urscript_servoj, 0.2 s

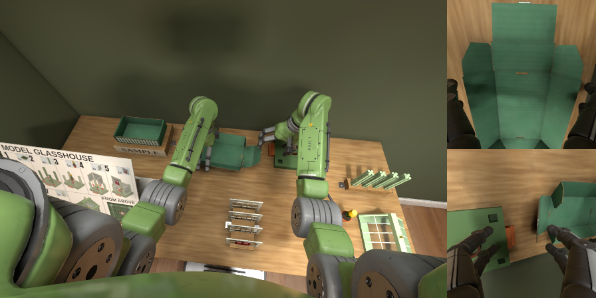R joints 0 4 36 69 145 137 45, 534 -125 867, 1 28 -96, 2 96 28, 90, tips 18 -55 147, 18 51 147, -18 51 147, -18 -51 147. L joints -8 0 40 58 42 -122 -132, 522 134 802, 0 0 -100, 100 -4 0, 126, tips 19 100 128, 18 -102 129, -18 -102 129, -18 102 129. Torso joints 732. Base. Head 8 60. Camera 100 9 1561, 49 7 -87, 14 -99 0
servoj([-0.0067, 0.0715, 0.6296, 1.2014, 2.5301, 2.3939, 0.7872]) # right
rq_move(73) # right
set_thumb([0.018, -0.055, 0.147]) # right
set_index([0.018, 0.051, 0.147]) # right
set_middle([-0.018, 0.051, 0.147]) # right
set_ring([-0.018, -0.051, 0.147]) # right
servoj([-0.1438, 0.0073, 0.6972, 1.0170, 0.7380, -2.1365, -2.3013]) # left
rq_move(0) # left
set_thumb([0.019, 0.100, 0.128]) # left
set_index([0.018, -0.102, 0.129]) # left
set_middle([-0.018, -0.102, 0.129]) # left
set_ring([-0.018, 0.102, 0.129]) # left
set_torso([0.732])
set_base([0.000, 0.000, 0.0000])
set_head([0.1395, 1.0480])

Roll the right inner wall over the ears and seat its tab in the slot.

servoj([0.0105, 0.0696, 0.6130, 1.2048, 2.5472, 2.3704, 0.7961]) # right
rq_move(107) # right
set_thumb([0.018, -0.048, 0.147]) # right
set_index([0.018, 0.039, 0.147]) # right
set_middle([-0.018, 0.040, 0.147]) # right
set_ring([-0.018, -0.040, 0.147]) # right
servoj([-0.1444, 0.0074, 0.6918, 1.0182, 0.7312, -2.1254, -2.3058]) # left
set_thumb([0.019, 0.101, 0.126]) # left
set_index([0.018, -0.103, 0.129]) # left
set_base([0.000, 0.000, 0.0001])
set_head([0.1392, 1.0452])
